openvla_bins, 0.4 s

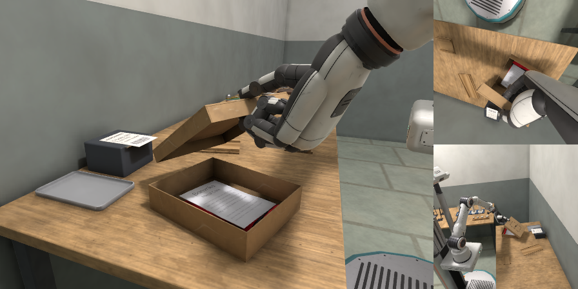R 53 -67 456, -68 -16 72, 6 96 27, 3, tips 22 52 176, 34 77 178, 9 76 177, -15 60 80, -31 59 72. Base. Camera 283, 1 -95 -33

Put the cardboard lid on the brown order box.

138 138 100 126 106 119 0 128 128 128 128 128 128 128 128 128 128 128 128 128 128 128 128 128 128
